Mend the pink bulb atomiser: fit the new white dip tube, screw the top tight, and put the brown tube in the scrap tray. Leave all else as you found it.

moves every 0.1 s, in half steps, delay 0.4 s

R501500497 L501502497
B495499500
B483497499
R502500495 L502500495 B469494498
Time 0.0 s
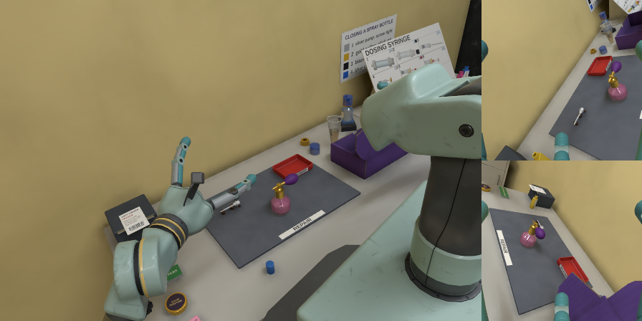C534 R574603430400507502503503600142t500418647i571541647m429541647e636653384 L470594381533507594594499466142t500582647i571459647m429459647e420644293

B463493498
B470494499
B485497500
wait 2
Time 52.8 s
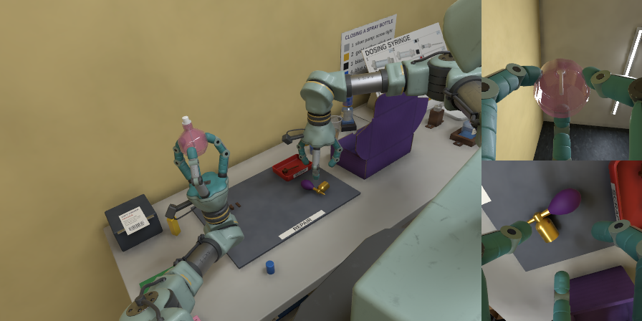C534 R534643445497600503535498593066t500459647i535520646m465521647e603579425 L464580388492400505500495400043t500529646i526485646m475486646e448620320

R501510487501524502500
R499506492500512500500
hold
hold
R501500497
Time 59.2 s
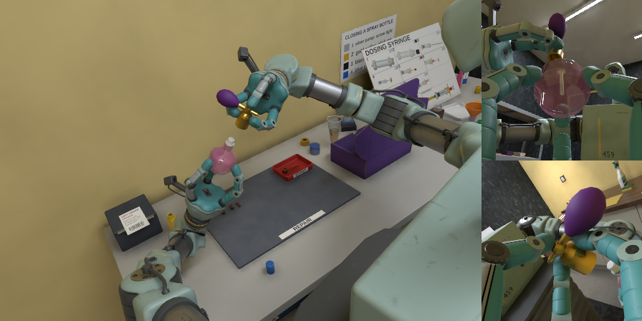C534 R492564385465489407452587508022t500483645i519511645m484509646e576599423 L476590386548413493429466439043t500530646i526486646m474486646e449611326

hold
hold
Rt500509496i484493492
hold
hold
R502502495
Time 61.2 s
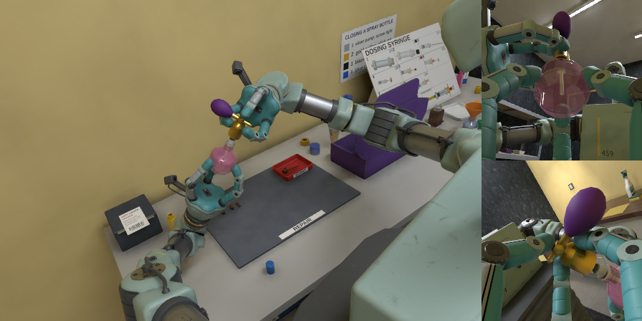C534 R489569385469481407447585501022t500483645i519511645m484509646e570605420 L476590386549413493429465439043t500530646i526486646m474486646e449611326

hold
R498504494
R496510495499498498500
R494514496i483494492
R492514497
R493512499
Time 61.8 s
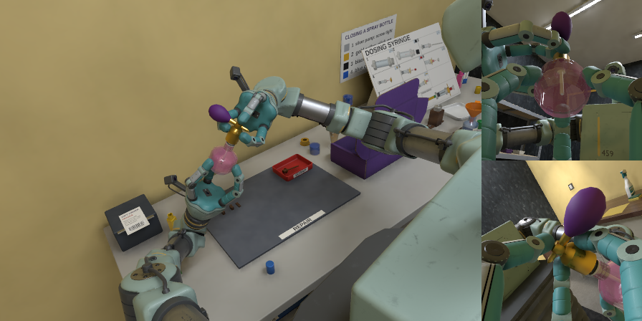C534 R487571385469481407447585501022t500483645i519511645m484509646e569606419 L476590386549413493429465439043t500530646i526486646m474486646e449611326

R495510498
hold
hold
hold
L501500497510482498500
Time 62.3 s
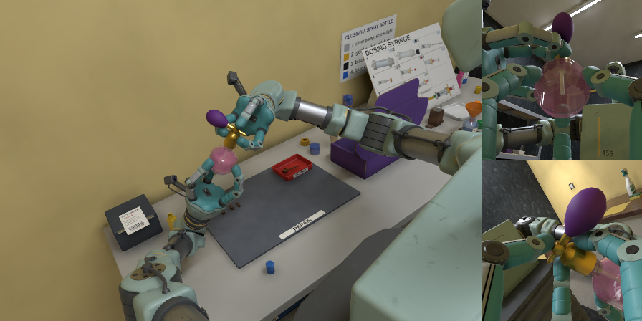C534 R486573385469481407447585500022t500483645i518512645m484509646e568606419 L476590386549413493429465439043t500530646i526486646m474486646e449611326

R500502496 L501500497522462495500
L501500497536436494500
L500500496548416491500
L500498496557398492500t501477490i475517486m528515484
L502500495563386490500
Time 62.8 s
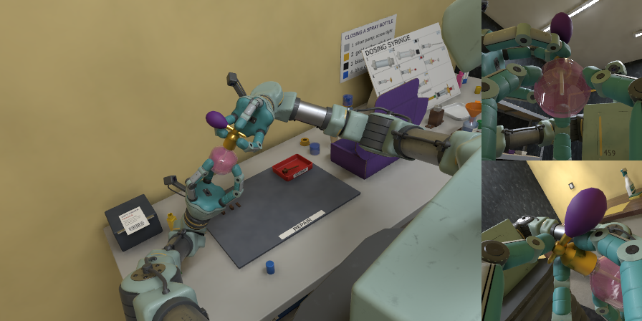C534 R486574385469481407447585500021t500484645i519512645m484509646e568607419 L476590386549413493431467435043t500530646i526486646m474486646e449611326

Rt500507497m516496493 L501498497565382489500
L501500497566380488500
R499502498 L501500497567380490500
Ri481493490 L503500497569380489500m529514484
R501502497498502501500i480492489 L503500497569380489500
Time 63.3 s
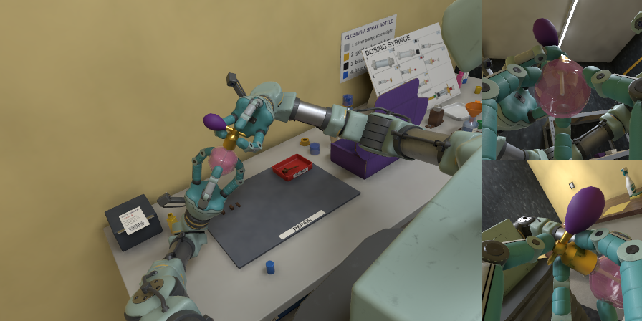C534 R486574385470481407447585500021t500483645i519512646m485508645e567607419 L476590386548413492488502401043t500530646i525485646m474487646e451617324

Rt500505498i483493491m513498495 L503500497569380489500e525520503
R501502497t500503499i485495493m511499497 L501500497567378490500
L500498496567382490500
Ri484494492 L500500496559394491500
L502500495548414491500
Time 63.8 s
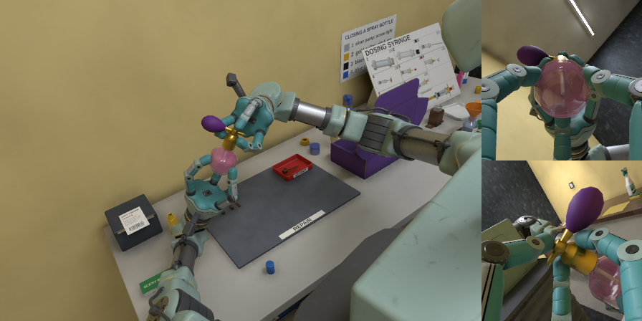C534 R485574385470481407447585500021t500483645i520512646m485508644e567607419 L476590386548413491567543439043t500530646i525486646m474486646e456625323

L503500497530446494500
L503500497516474498500
hold
hold
hold
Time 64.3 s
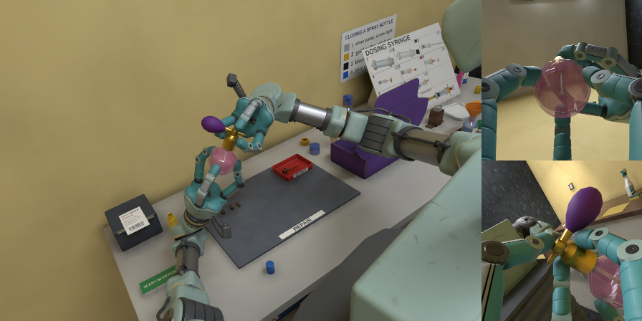C534 R485574385469480407447585500022t500483646i520512646m485509645e567607419 L476590386549413492586546522043t500530646i525486646m474486645e460630322

hold
Rm511499497
L502498495
hold
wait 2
Rt500502499i491497496m505500498
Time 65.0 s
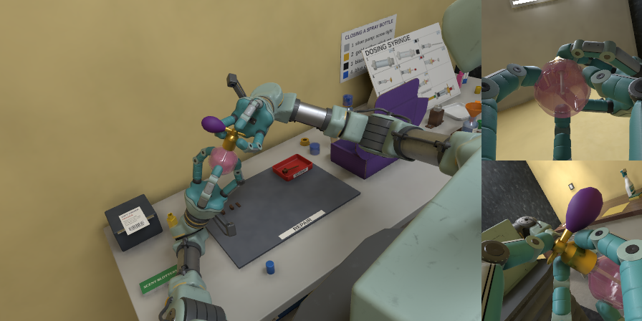C534 R485574385469480407447585500022t500483646i520512646m485509645e567607419 L476590386549413491585544529043t500530646i525486646m474486645e461630323

Rt500499500i499500500m501500500 Li475518486m528514485
Rt500498500i501501500m499501500
Rt500497500i502501500m498502500
Rt500496500i503502500m497502500
Rt500491500i507504500m492506500 Li472515485m526515486
Rt500483500i514508500m483511500
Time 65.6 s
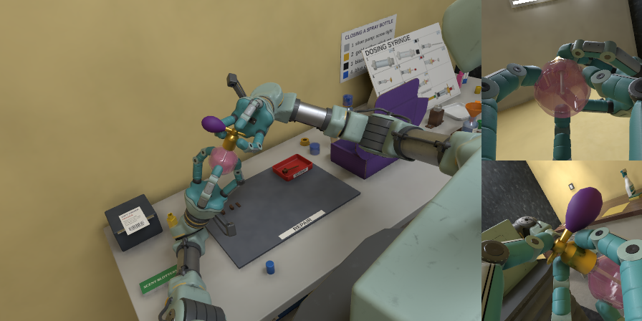C534 R485574385469480407447585500024t500482646i520512646m484508645e567607419 L476590386549413491585545529043t500530646i526486646m475486645e461630323

Rt500483501i513507500m483511501 Lm525516486
Ri507504500m489507501
Rm496502500
Rm499500500
hold
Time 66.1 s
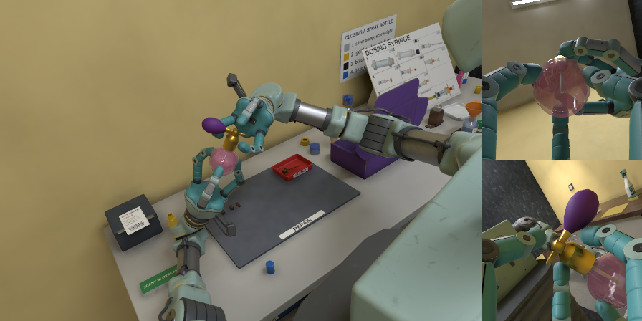C534 R485574385469480407447585500044t500471646i528516647m475514646e568607419 L476590386549413491584545530043t500530646i527487646m476485645e461630323

R505504507 Li471514485m524517487
R511508528
R516510545504502500500
R518506551512506504500
R515496542526512511500
R508482525545520521500
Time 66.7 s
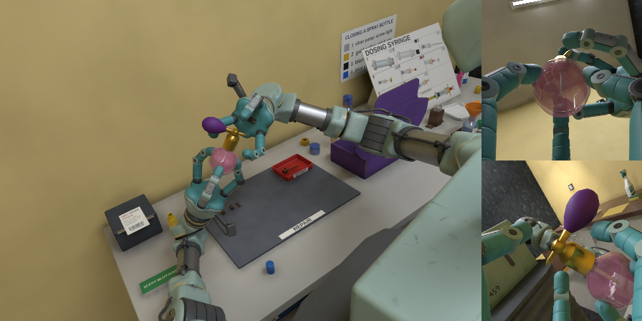C534 R485574385469480407447585499065t500460647i535520647m464520646e568607419 L476590386549413491584545530043t500530646i527487646m476485645e461630323

R504470509562524527500
R502462499575526530500e534416525
R500462494581522530500
R500464489585518528500
R500466485587514528500
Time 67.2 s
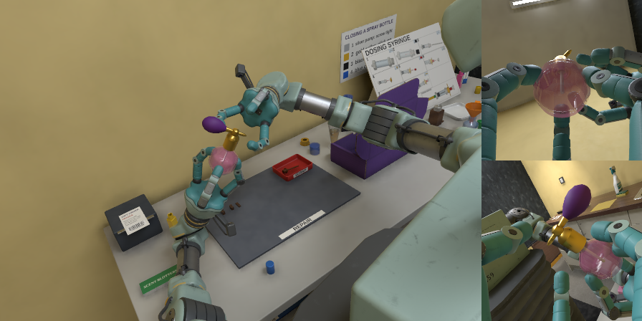C534 R488575395464490407443581513065t500460647i535520647m464520646e571602421 L476590386549413491584545530043t500530646i526486646m475486645e461630323

R501466480588508525500
R502468478588502521500
R503472475590498515500
R504474473591494511500
R504478468590490509500
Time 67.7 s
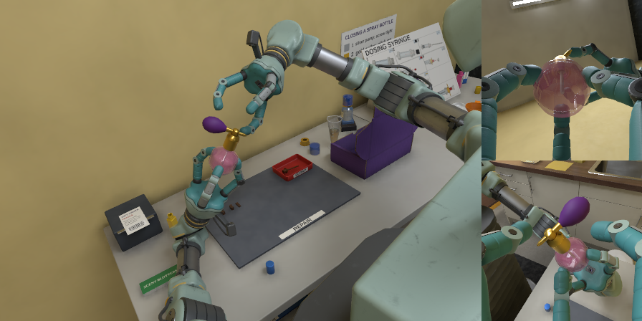C534 R488568394448532421435545561065t500460647i535520647m464520646e578584425 L476590386549413491584545530043t500530646i526486646m475486645e461630323

R505482464590486503500
R506488461589484496500
R508494460585482492500
R508500460580480489500
R505506465568482488500
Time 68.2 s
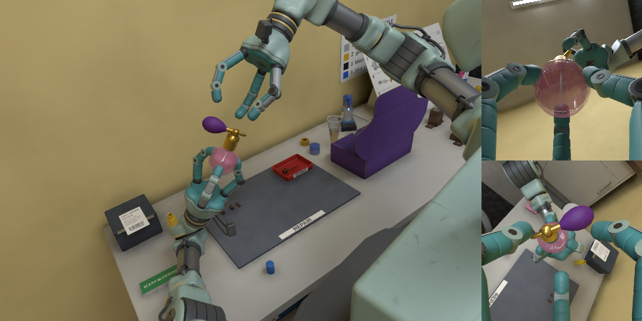C534 R488563391443568454431491572065t500460647i535520647m464520646e579563425 L476590386549413491584545530043t500530646i526486646m475486645e461630323

R501512476555484486500
R500512485537490490500
hold
R500504496
hold
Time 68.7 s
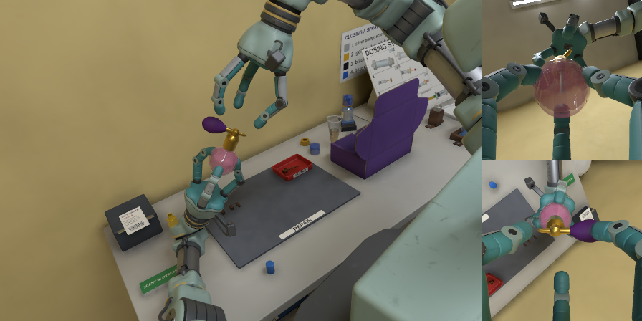C534 R489562384450587495421458545065t500460647i535520647m464520646e574541418 L476590386549413491584545530043t500530646i526486646m475486645e461630323

hold
hold
R495514498t500506500i496498500m504498500
R488528498502500499500
R482542499t500506500i495497500m504498500 Lt501477490i471514485m524517487
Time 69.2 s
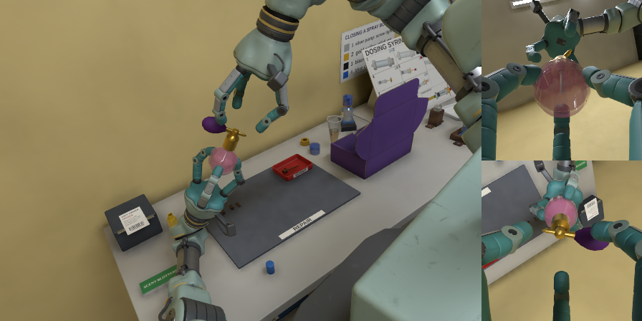C534 R489564383454589507418455534065t500460647i535520647m464520646e572535415 L476590386549413491584545530043t500530646i526486646m475486645e461630323

R480544499503498501500t500506500i495497500m504498500
R480540499503498501500t500506500i496497500m504498500
R483536500t500506500i496497500m504498500
R487532499t500506500i495497500m504498500
R489528500t500506500i495498500m504498500
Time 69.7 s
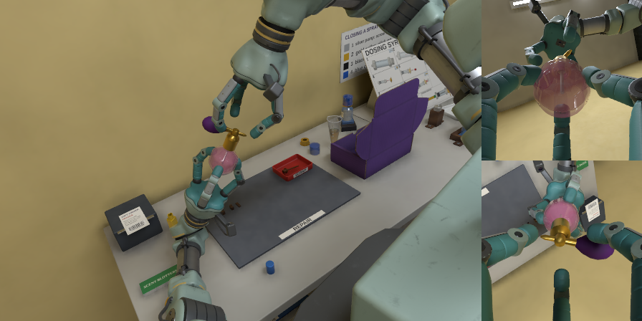C534 R487568383455589507417455534054t500466647i531518647m468518647e570537415 L476590386549413491584545530043t500530646i526486646m475486645e461630323

R493518499t500506500i495498500m504498500
Rt500506500i495498500m504498500
Rt500506500i496497500m504497500
Rt500506500i496497500m504497500
Rt500500499i496497500m504497500
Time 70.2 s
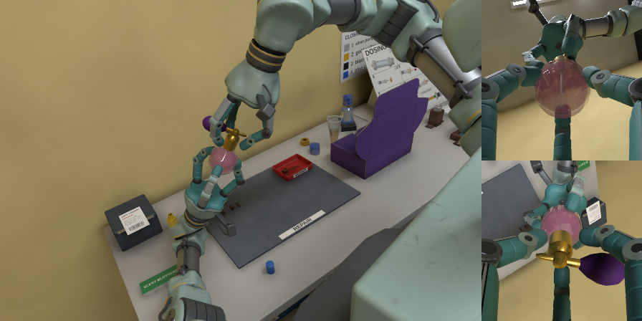C534 R484575384454589508417454533038t500476647i524514647m474515646e567541416 L476590386549413491584545530043t500530646i525485646m474486646e461630323

Rt500499499i495497500m504498500 Lt501477490i473516485m526516486
Ri495497500m504498500
Ri495497500m504498500
Ri499500500m504498500
Rm504497500
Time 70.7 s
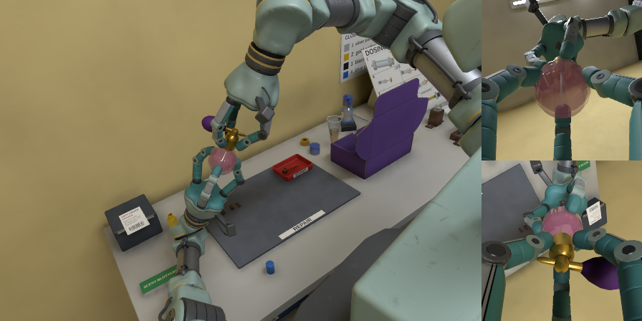C534 R483576384454589508417454533025t500481647i518510647m480511647e567542417 L476590386549413491584544530043t500530646i525485646m474486646e461630323

Rt500506497i491495495m507496496
Rt500512495i483491491m513493492
Rt500513494i482490490m514492491
R501502497498504501500t500512495i484491491 L500500496502496499500
R501500497490518502500m514492493 L500500496508484499500
R501500497480538504500 L500500496516466498500i473516485m527515486
R500500500465566505500 L502500495528444495500
R500502500455588507500t500513494i480492489m514489491 L502500495540426492500
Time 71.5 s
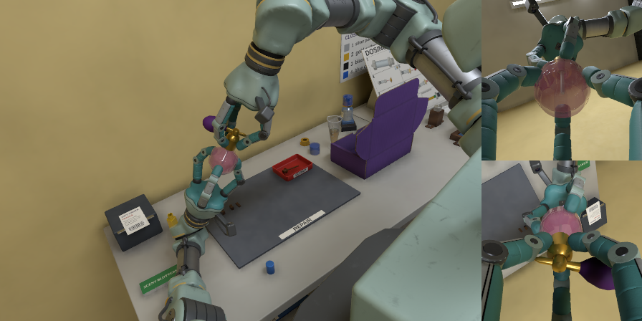C534 R483576384454589508417454533019t500481646i514507646m484509646e567542417 L476590386549413491584545530043t500530646i525485646m474486646e461630323

R500502500445606509500t500514493i478494488m515485489 L502500495548410491500
R502502499439616509500t500516492i476493486m517483487e483532507 L501500497553402492500
R503504501435622511500i476494487 L503500497555396491500
R502504499435624511500 L501500497556396490500
R504504499435624511500i476495487m517482487 L500500496556394490500
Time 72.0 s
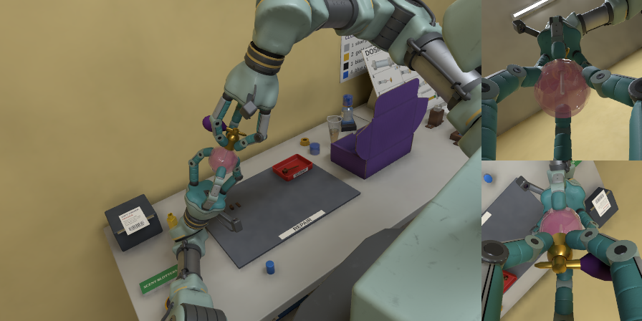C534 R483576384454589508434460564018t500482646i515504646m486512646e566544417 L476590385549413493573537557043t500530646i525485646m474487646e462632321

R503502497435624511500 L500498496556394490500i474518485m527514486
R503502497435626511500e478538505 L502500495556394490500
R503504497435626511500 L503500497556394490500
R503504497435626511500i476496487m516481487 L501500497556394490500
R503504497435624511500 L501500497555394491500
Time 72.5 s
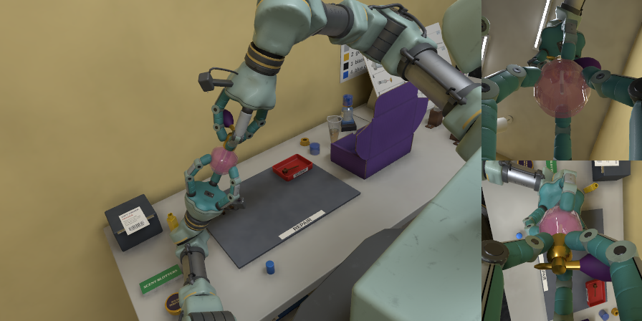C534 R483576385454588507513498599018t500482646i514504646m486511646e563550418 L476590386548413494514501599043t500530646i525485646m474486646e467636321

R503504497435624511500 L502500499554394489500
R502504495435624511500 L502500499556394488500
R502504495435626511500i476497488m517481487 L502500499556394488500m528513486
R501504493435624511500 L502500499555394491500
R501504493442614511500e488512498 L502500499548402491500
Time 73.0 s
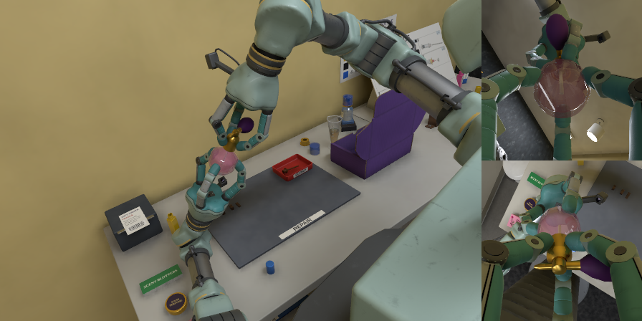C534 R483577385453588508582539542018t500482646i513505646m485511646e559557419 L476590385546412495442465573043t500530646i525485646m474486646e473639322

R500502494450596509500 L501500497542418492500
R500502496467562505500m517480486 L501500497528446495500
R500502496484532502500
L502500499
hold
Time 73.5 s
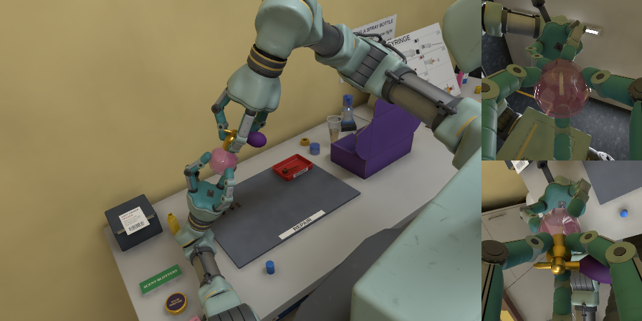C534 R484577385453588508572543446018t500482646i513506646m484510646e555563419 L476590385544411494410456496043t500529646i525485646m474486646e477639324

Ri479496488m519482486 L504500499500498500500i475519485
hold
R500500496498502501500
R500500496494510502500 L502500499504492500500
R500500496490518502500e502494499 L502500499508484499500
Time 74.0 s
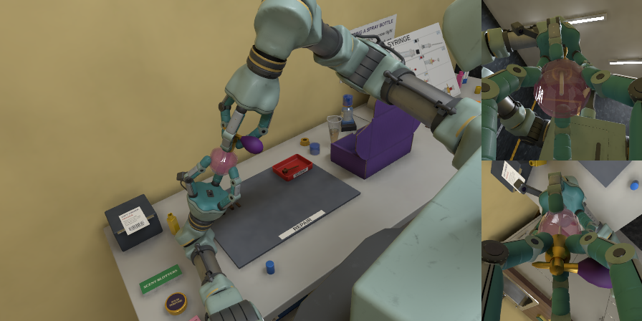C534 R484577384454588508553535423018t500482646i511506646m482509646e554564419 L476590385544410493413460470043t500529646i525485646m474486646e478639325

R500502496488524503500 L502500499510478498500
R502502495486528502500i480496489 L503500497510476498500
R502502495486528502500 L503500497513474499500
R500500496484528502500e497500499 L503500497513474499500
R500502496484528504500 L502500499513474499500
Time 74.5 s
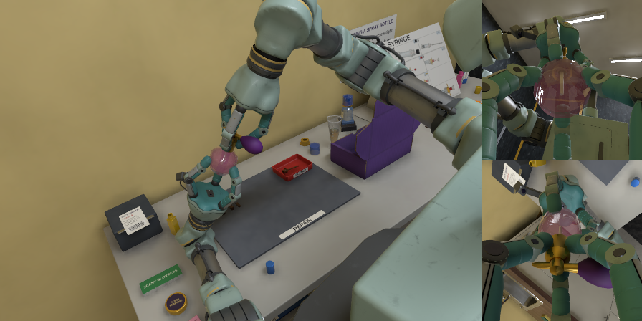C534 R484577384454588508549533419018t500482646i511506646m482509646e554564419 L476590385543410492414461466043t500530646i525486646m474486646e478638325

R500502496484528504500e504494500 L502500499512474497500
R500502496486530503500 L502500499512474497500
R500500496486528502500 L501500497512476497500
R500500496487524501500i479499490 L501500497511480500500
R501502497500500500500 L500500496500500500500m529512486
